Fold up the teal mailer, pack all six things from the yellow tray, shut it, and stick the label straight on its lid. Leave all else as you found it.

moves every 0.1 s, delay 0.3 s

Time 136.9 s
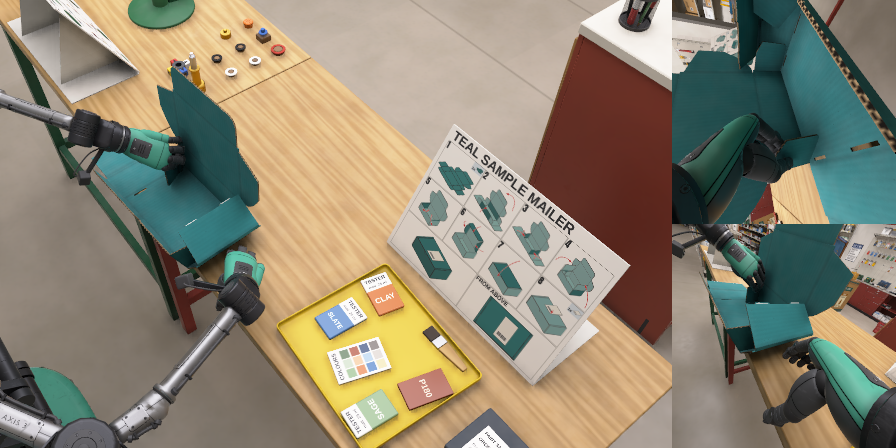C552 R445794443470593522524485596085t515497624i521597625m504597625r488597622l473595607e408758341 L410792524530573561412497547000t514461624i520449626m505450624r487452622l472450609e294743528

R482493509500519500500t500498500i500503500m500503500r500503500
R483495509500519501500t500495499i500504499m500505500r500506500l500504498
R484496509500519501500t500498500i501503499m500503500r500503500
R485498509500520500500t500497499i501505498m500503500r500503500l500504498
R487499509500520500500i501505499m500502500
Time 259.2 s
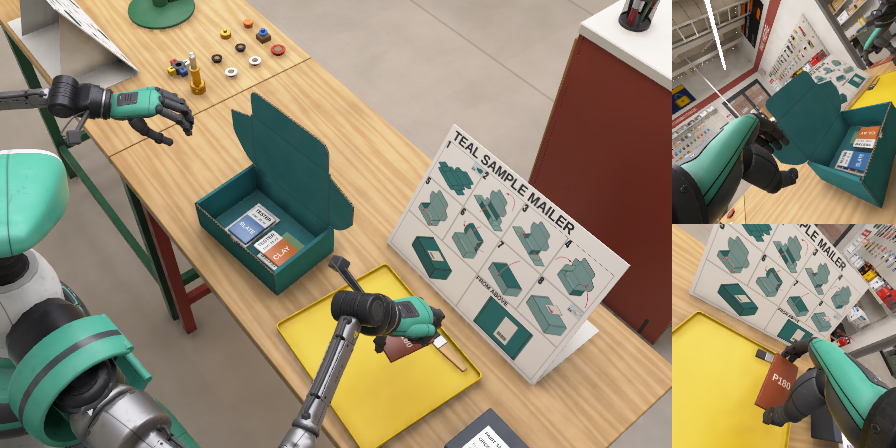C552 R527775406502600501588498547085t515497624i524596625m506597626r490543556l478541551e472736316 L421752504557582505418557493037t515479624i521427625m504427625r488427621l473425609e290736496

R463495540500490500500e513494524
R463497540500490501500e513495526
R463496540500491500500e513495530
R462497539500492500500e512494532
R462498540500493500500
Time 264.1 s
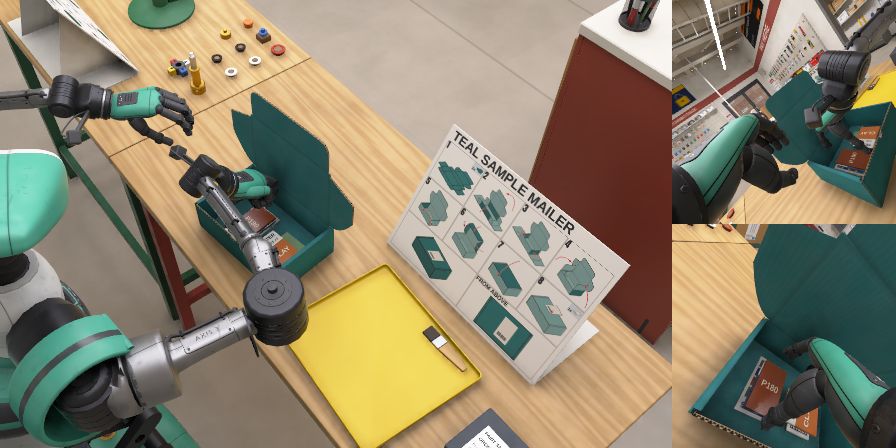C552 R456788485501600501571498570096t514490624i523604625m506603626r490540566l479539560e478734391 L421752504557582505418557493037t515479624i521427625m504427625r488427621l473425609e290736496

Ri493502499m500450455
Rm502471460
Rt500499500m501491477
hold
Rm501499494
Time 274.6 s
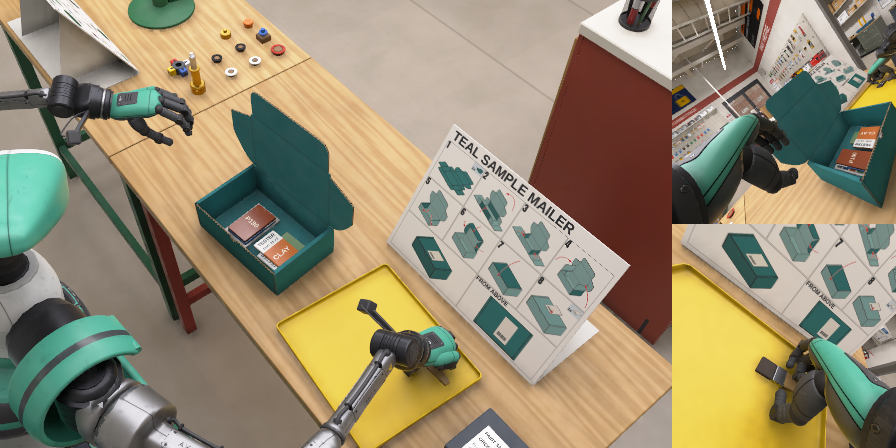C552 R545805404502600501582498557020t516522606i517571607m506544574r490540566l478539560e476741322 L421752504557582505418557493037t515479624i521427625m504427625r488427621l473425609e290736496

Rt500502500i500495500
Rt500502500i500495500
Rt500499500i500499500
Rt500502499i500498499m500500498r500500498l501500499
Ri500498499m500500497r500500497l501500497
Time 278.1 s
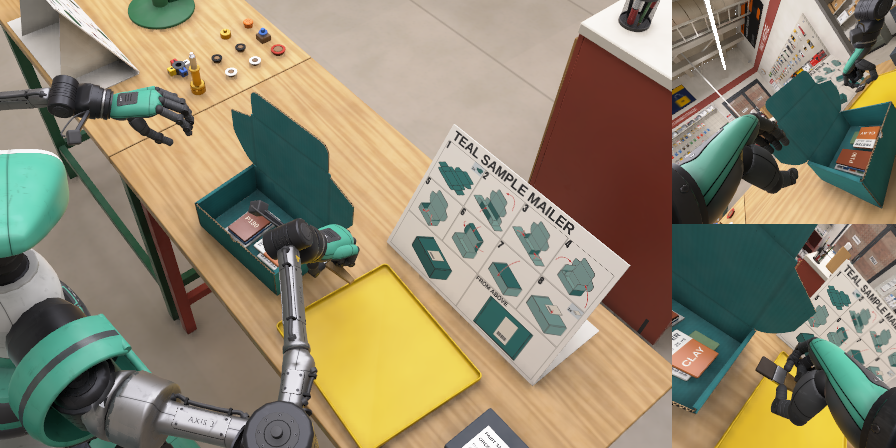C552 R494776444502600501572498569011t517528607i518564608m506544564r490542557l478541552e483733341 L421752504557582505418557493037t515479624i521427625m504427625r488427621l473425609e290736496

R463502539e500494549
R467511535
R474525528
R483541518
R491549510
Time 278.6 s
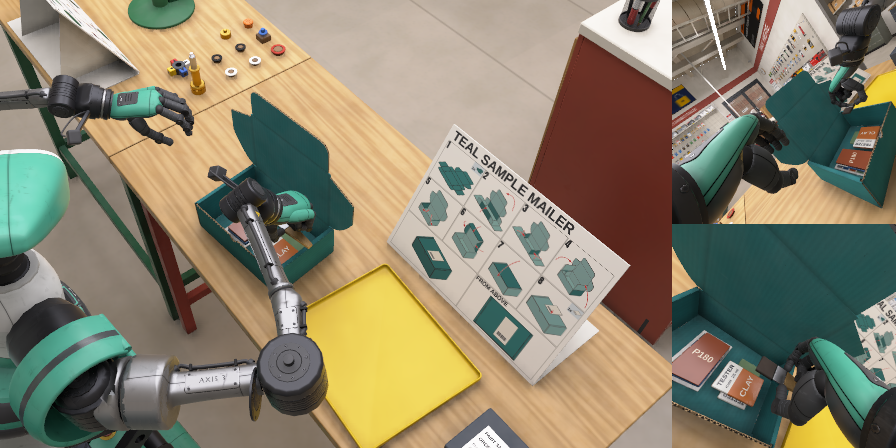C552 R475778465501600501572498569011t517528607i518564608m506544564r490542557l478541552e485731366 L421752504557582505418557493037t515479624i521427625m504427625r488427621l473425609e290736496

R496542505e499516507
R499525501
R500512499
R500509499
R500507499t500501500i500497499
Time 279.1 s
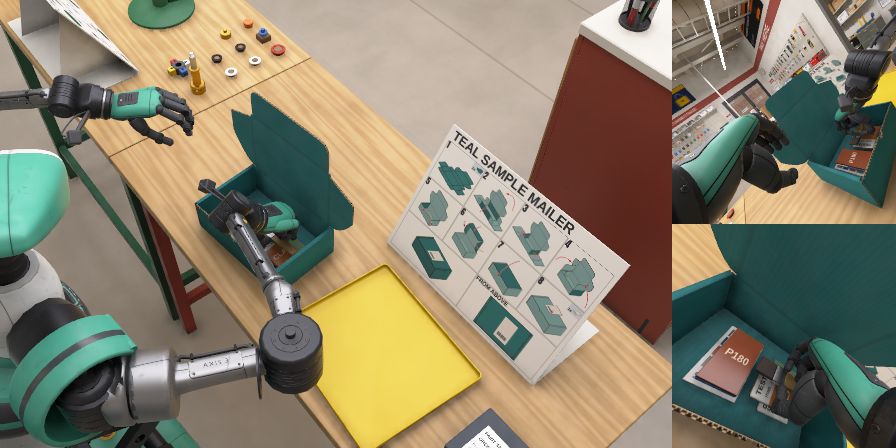C552 R470798471501600501572498569011t517528607i518564608m506544564r490542557l478541552e484739374 L421752504557582505418557493037t515479624i521427625m504427625r488427621l473425609e291736496

Rt501500500i500499500
R500500500t500499500i500501500
Rt499498500i500502500
Rt499497499i500502499
Rt499497500i500503500
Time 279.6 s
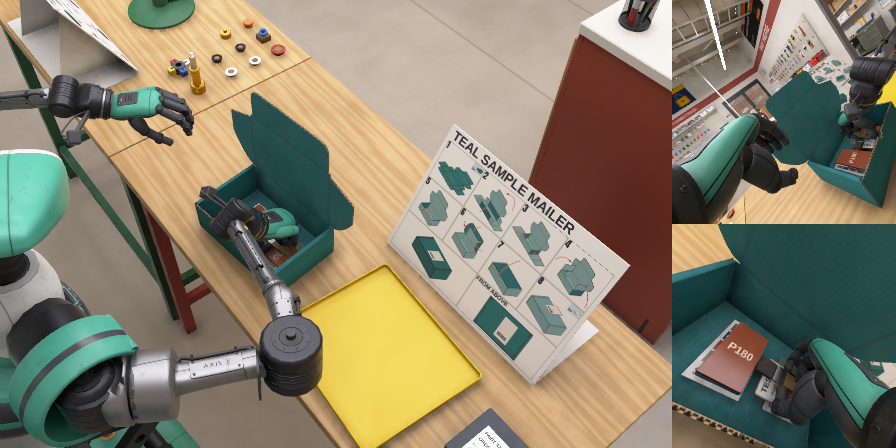C552 R470801471501600501572498569012t518528607i518565608m506544564r490542557l478541552e484741374 L421752504557582505418557493037t515479624i521427625m504427625r488427621l473425609e290736496

Rt500496500i500505500m500499504r500499502l500499502
Ri499504500m500500506r500499504l500499504
Rt500499500m500500506l500499503
Rm500500506
Rr500500502l501500502
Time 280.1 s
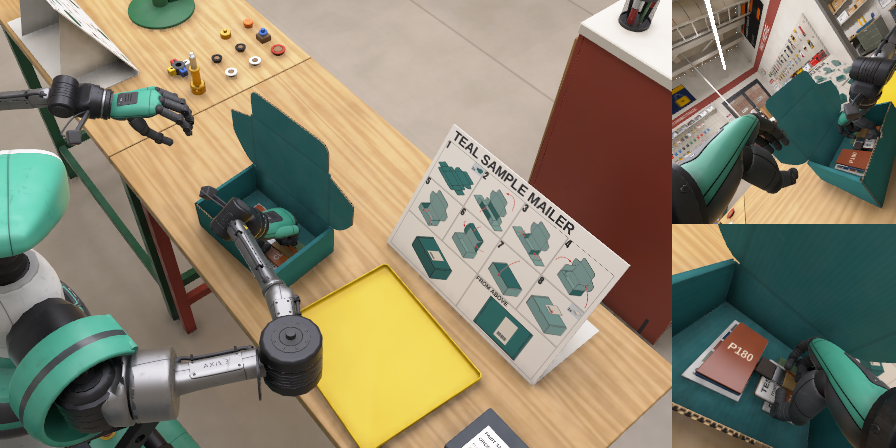C552 R470801471501600501572498569019t517523607i518570608m506544568r490541559l478540554e484741374 L421752504557582505418557493037t515479624i521427625m504427625r488427621l473425609e290736496

hold
Rm500500501r500500502
Rr500500502l500500502
Rr500500502
Rr500500502
Rl501500501
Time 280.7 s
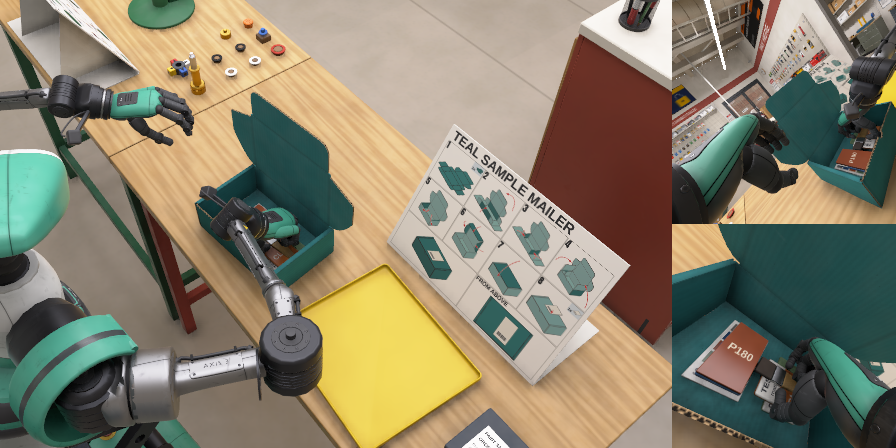C552 R470801471501600501572498569020t517523607i517571608m506544574r490541565l478540558e484741374 L421752504557582505418557493037t515479624i521427625m504427625r488427621l473425609e290736496

Rr500499501
R500491500
R500475500r500499501l500499501
R500471500
R500484500
R500496500
hold
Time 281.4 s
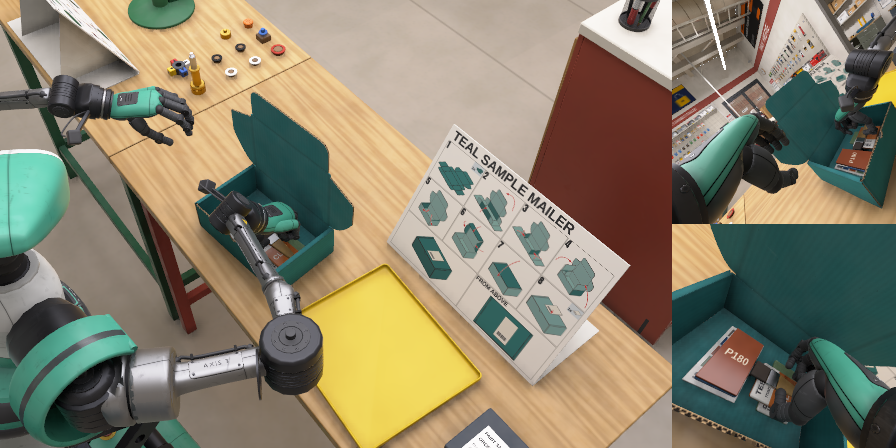C552 R470793471501600502572498569020t517523607i517571608m506544574r490540566l479539560e484738373 L421752504557582505418557493037t515479624i521427625m504427625r488427621l473425609e290736496

hold
R499479499e500488499
R498458498e500479497
R496449496501499499500e500478494
R494451493502497498500e499481494
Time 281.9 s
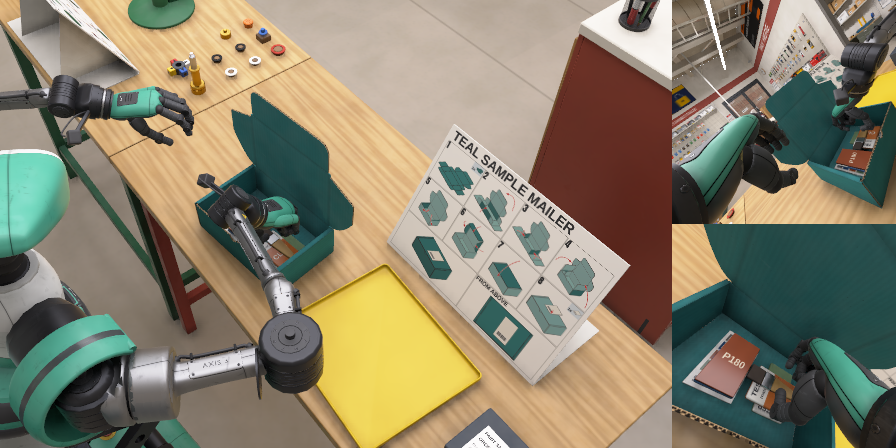C552 R470789471501600501572498569020t517523607i517571608m506544574r490540566l478539560e484736373 L421752504557582505418557493037t515479624i521427625m504427625r488427621l473425609e290736496

R491452490504494496500e500482487
R488453486506492495500e501484480
R486453484507491495500e500486479
R486454484507491494500e500487478
R486454484507491494500e499487479
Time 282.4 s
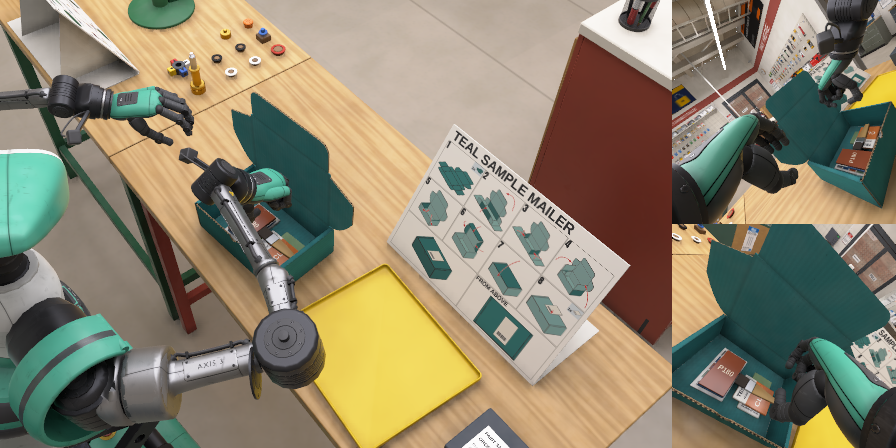C552 R466762467507599508566489574020t517523607i517571608m506544574r490540566l478539560e484726367 L421752504557582505418557493037t515479624i521427625m504427625r488427621l473425609e290736496

R487459485507491495500e498490481
R492474491504495497500
R497490497501498499500
hold
R501500501500500500500
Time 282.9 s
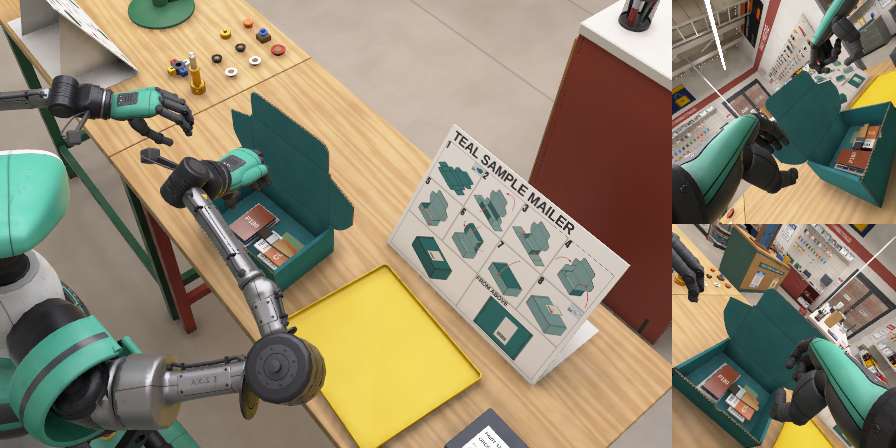C552 R460741459514597522553474581020t517523607i517571608m506544574r490540566l478539560e483720357 L421752504557582505418557493037t515479624i521427625m504427625r488427621l473425609e290736496

hold
hold
Rt513507503i500507503m499500506r500500501
Rt536524500i500531509m498510532r500500517l500500504
Rt548544490i502558499m497553551r497527548l497508530
Rt538558475i505558489m498597530r492579547l488543544
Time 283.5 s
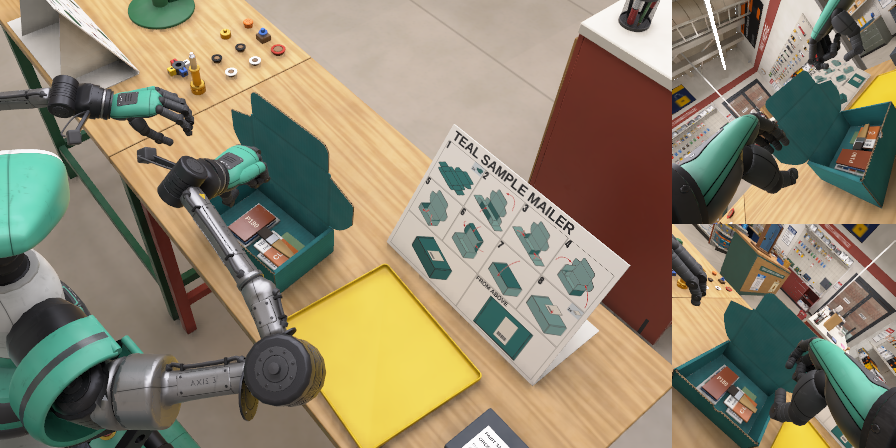C552 R460741459514597522553474581019t517523607i517571608m506544574r490540566l478539560e483720357 L421752504557582505418557493037t515479624i521427625m504427625r488427621l473425609e290736496

Rt510559466i508541481m500599496r493599517l480576526
Rt492543472i508515490r496577488l481572500
Rt489522484i506507494r500533482l493542485
Rt491508496i503503497m500506495r500510491l500512491
R501498502t494502501m500502498r500506494l501508493 L501500499
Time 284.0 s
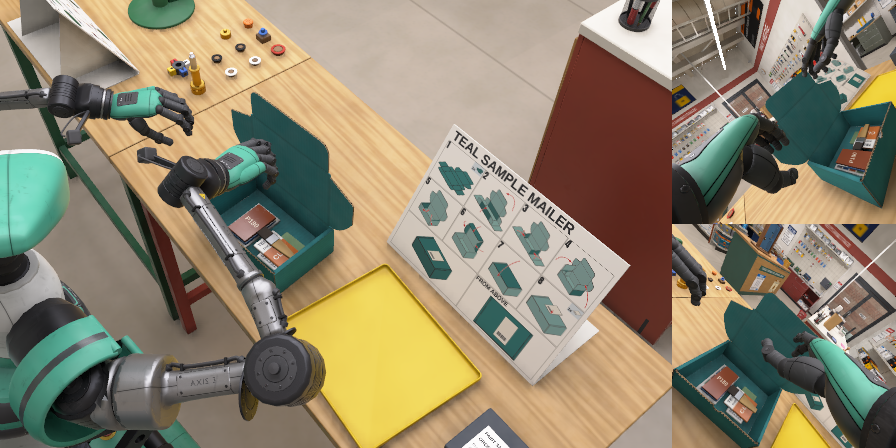C552 R460741460514597522553474581036t569589583i522639601m504641613r483623615l462593604e483720357 L421752504557582505418557493037t515479624i521427625m504427625r488427621l473425609e290736496

R509489517502499499500l501506494 L509499496500499500500
R517482532503497499500m500501498 L517498493500498500500
R519493533503497499500m500503497 L514499495500498499500
R516508526503498498500m500503497l500499501
R509510514m500502497l500502497
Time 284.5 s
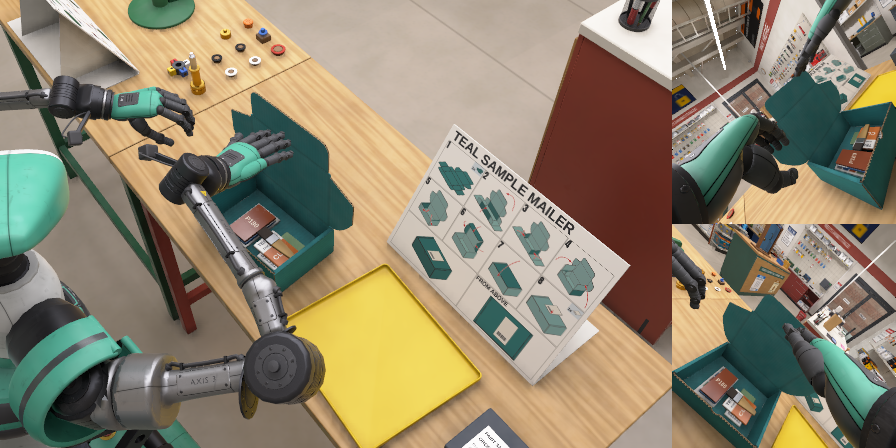C552 R462738464515596523551472581028t556604574i527643597m504651605r483644598l460622586e483719361 L423752503557582506418557492037t515479624i521427625m504427625r488427621l473425609e294737499

Rm500502498
hold
Rm500502498
Rm500502497l499502497
hold
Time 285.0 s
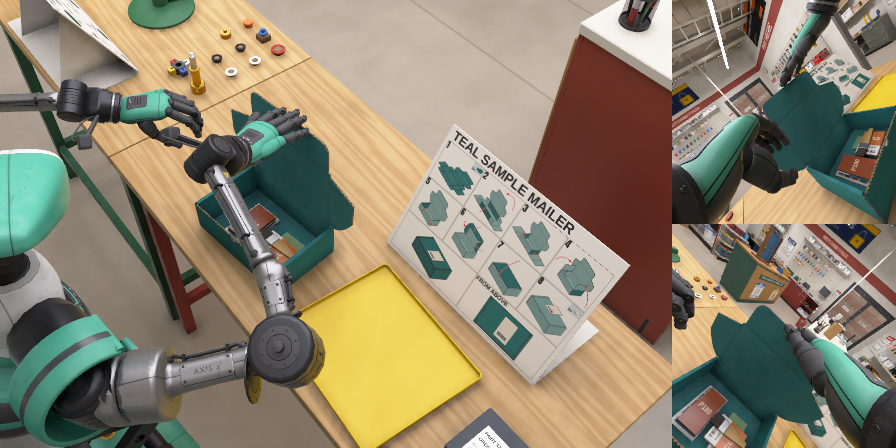C552 R468739473516595526549469582029t555604574i527643597m504653603r483645598l461620588e483721365 L426752502557582506419558491037t515479624i521427625m504427625r488427621l473425609e295737500

Rm500500499 L499499500
Rm500499501 L498498499
L498498499
hold
hold
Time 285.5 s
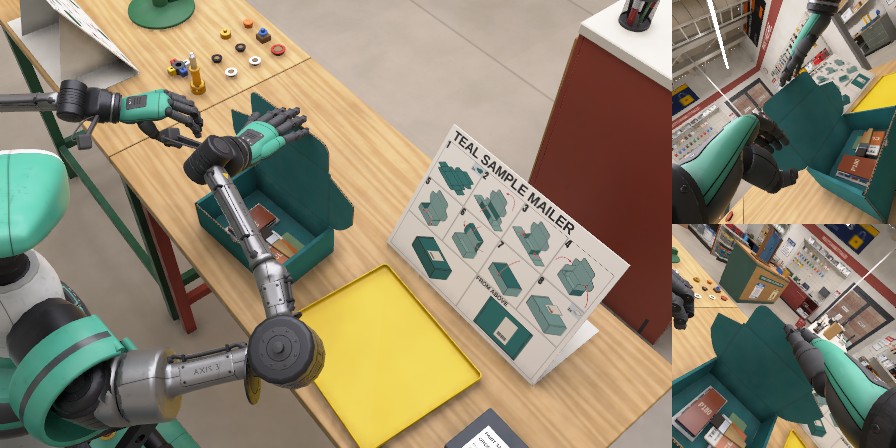C552 R468739474516595527549469582030t555604574i527643597m504655600r483645598l461620589e483721365 L426752502557582506419558491037t515479624i521427625m504427625r488427621l473425609e295737499

R500504500
R499508500e500499498
R497507497e500499497
R495504495
R495504494
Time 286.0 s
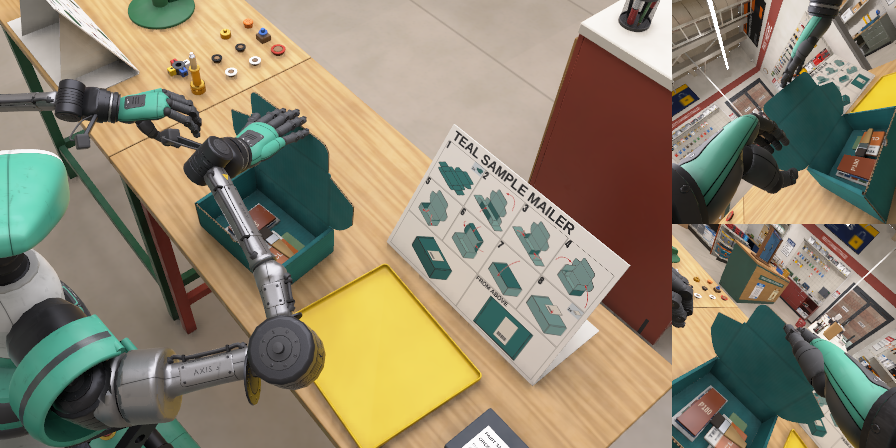C552 R468741474516595527549469582030t555604574i526644596m504654602r483645598l461620589e483721364 L425751502557582506419558491037t515479624i521427625m504427625r488427621l473425609e295737499

R495504494m500499501r500499501
R494504494i501498503
R494505494i500497503m500498502
R494505494i501497503r499498502
R494506494i500498502m500498503
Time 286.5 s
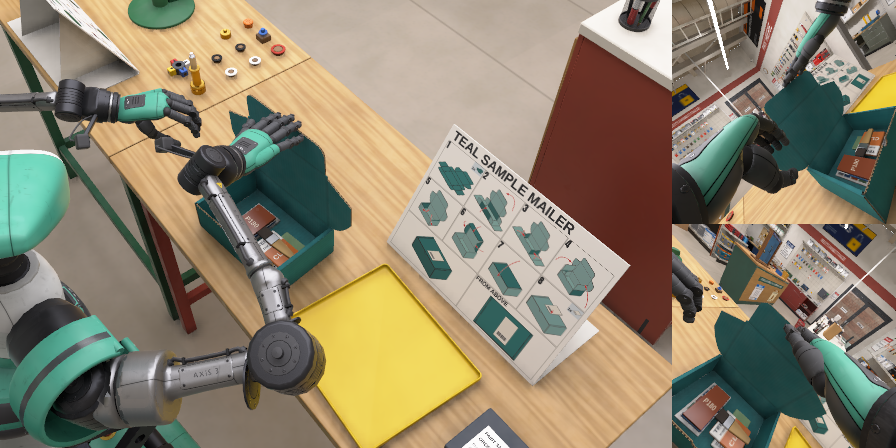C552 R465742471517595528548467581031t555604574i527646594m504655600r483646596l461620589e484722362 L425751502557582506419558491037t515479624i521427625m504427625r488427621l473425609e295738499

R494509494i500496504m500498503r499497503
R493511493m500497504r500497503
R493512492i500495505m500497504
R493515492i500496505r500497504
R491524490i500496505r500497504
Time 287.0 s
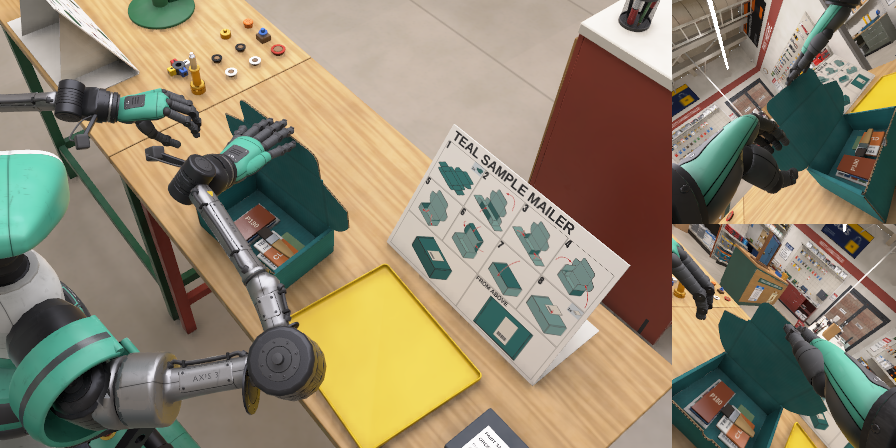C552 R461743467518594529548466581031t555604574i527645594m504656599r482647595l461620589e484722360 L425751502557582506419558491037t515479624i521427625m504427625r488427621l473425609e295737499

R490533489i500495506
R495545493499499501500i499495506m501493509e503515491
R502554499503497499500i499494507m501490512
R508549504506496498500i499494507m501490512r501492509
R509538505508496497500m501492508r501492509
